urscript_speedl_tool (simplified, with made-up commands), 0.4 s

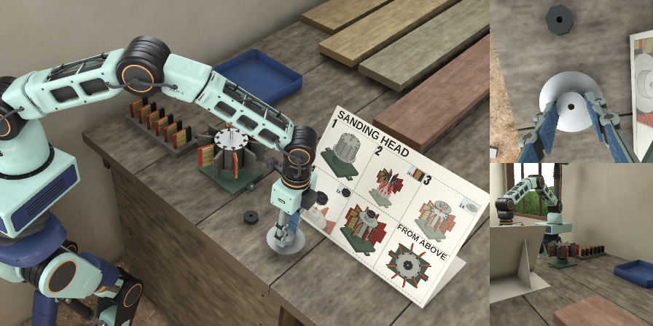R 132 1044 892, -2 100 3, 62 -1 79, 41. Base. Camera 1105, 2 68 74, 100 -3 0

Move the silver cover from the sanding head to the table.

speedl(in_tool([-0.001, -0.002, 0.014, -0.01, 0.01, 0.02]), a=5)
rq_move(198)
set_base([0.000, 0.000, 0.000])
